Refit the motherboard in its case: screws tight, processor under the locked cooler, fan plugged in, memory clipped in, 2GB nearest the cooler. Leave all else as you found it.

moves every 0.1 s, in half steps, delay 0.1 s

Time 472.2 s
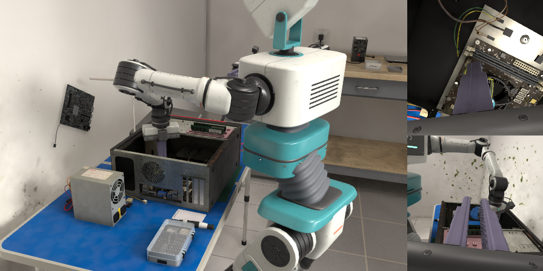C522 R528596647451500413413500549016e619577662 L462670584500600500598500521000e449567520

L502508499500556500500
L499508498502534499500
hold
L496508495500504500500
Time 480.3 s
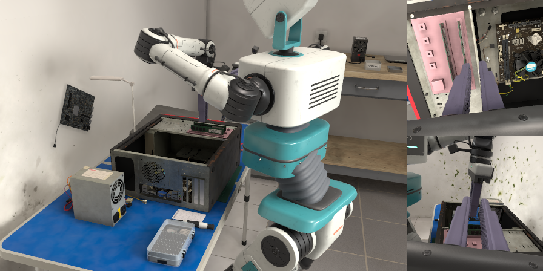C522 R527596647451500413413500549016e619577662 L501627602500600500467500405014e462547536

L514532510
L501524502
L500508500
hold
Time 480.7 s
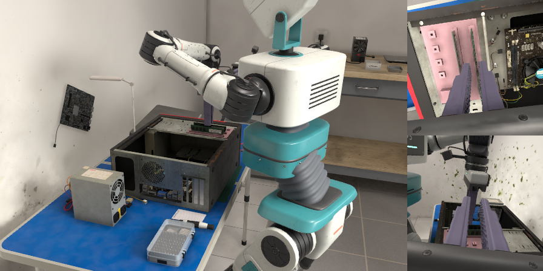C522 R527596647451500413413500549016e619577662 L504632604500600500467500405014e465550542

hold
L499510498500502500500
L499518496498504501500
L499518496
L499512498
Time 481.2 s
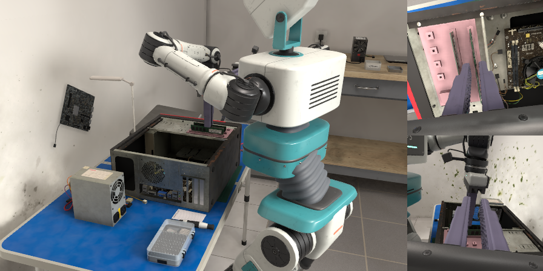C522 R527596647451500413413500549016e619577662 L504634604500600500466500406014e464551542

L502508499
hold
hold
hold
